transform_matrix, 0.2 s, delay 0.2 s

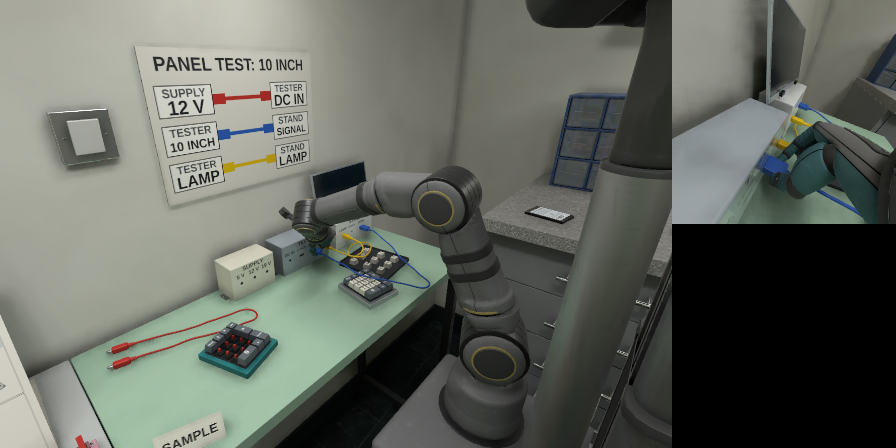R 551 -60 46, 48 -3 -87, -4 -100 2, 5, tips 9 27 103, 13 53 105, 6 38 53. Base. Camera -71 523 481, 63 -67 -39, -73 -68 -2
matrix: 0.874 -0.037 0.484 0.551 -0.023 -0.999 -0.034 -0.060 0.485 0.018 -0.874 0.046; gripper: 0.005; thumb: 0.009 0.027 0.103; index: 0.013 0.053 0.105; middle: 0.006 0.038 0.053
base: 0.000 0.000 0.000

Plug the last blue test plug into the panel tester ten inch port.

matrix: 0.874 -0.034 0.486 0.552 -0.021 -0.999 -0.033 -0.061 0.486 0.019 -0.874 0.046; gripper: 0.007; thumb: 0.009 0.026 0.104; index: 0.012 0.055 0.106
